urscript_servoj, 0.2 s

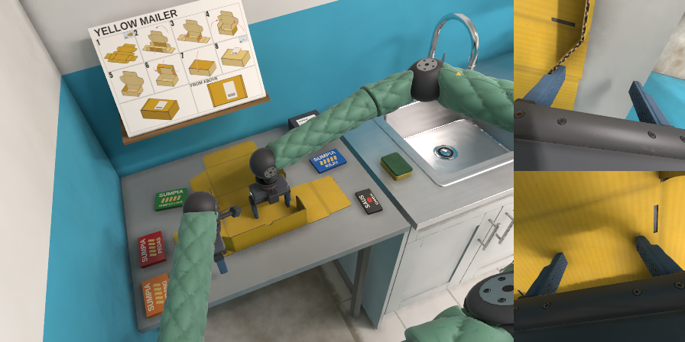R joints 88 -2 -104 78 90 -76 92, 736 290 15, 0 0 -100, -20 -98 0, 97. L joints 47 74 -51 111 79 -91 -68, 657 518 60, -1 0 -100, -98 19 1, 90. Torso joints 740. Base. Camera 70 628 956, 64 -30 -71, -52 -84 -12
servoj([1.5296, -0.0396, -1.8112, 1.3548, 1.5740, -1.3272, 1.6061]) # right
rq_move(29) # right
servoj([0.8172, 1.2959, -0.8981, 1.9399, 1.3757, -1.5846, -1.1837]) # left
rq_move(47) # left
set_torso([0.740])
set_base([0.000, 0.000, 0.0000])

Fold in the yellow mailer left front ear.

servoj([1.5238, -0.0576, -1.8251, 1.3327, 1.5803, -1.3482, 1.5968]) # right
rq_move(25) # right
servoj([0.8336, 1.2380, -0.8972, 1.9551, 1.3487, -1.6228, -1.1287]) # left
rq_move(46) # left
set_base([0.000, 0.000, -0.0003])
